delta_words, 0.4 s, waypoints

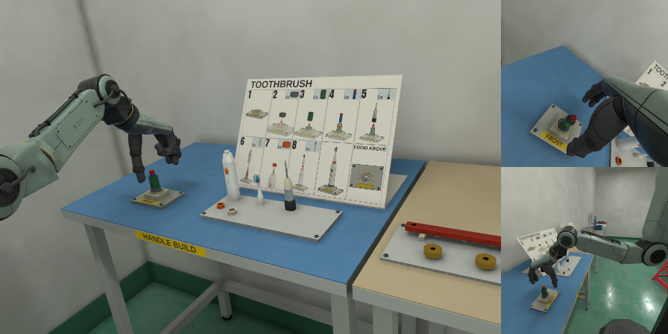R -293 348 1014, 1 100 4, 54 -4 84, 93, tips 20 -1 149, 31 112 150, 8 111 150, -13 49 80. Camera 445, -5 35 93, 99 13 0

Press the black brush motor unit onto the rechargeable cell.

R right 69 up 31 near 33 tipnear 1 close 32t500518500i500484500m500483500r500500500
